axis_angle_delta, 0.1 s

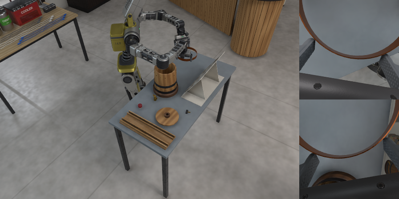R 467 -128 202, 14 32 -94, 93 -38 1, 110. L 478 36 200, 10 -33 -94, -97 -26 -1, 110. Base. Camera 178 -1793 1499, -1 69 -73, 100 -4 -6

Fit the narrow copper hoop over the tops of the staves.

right position: -3.2 -3.0 4.0; rotation: 0.61 0.26 0.75 1.0
left position: -3.1 -3.7 3.9; rotation: -0.78 0.16 -0.61 1.1
base: 0.0 0.0 0.0
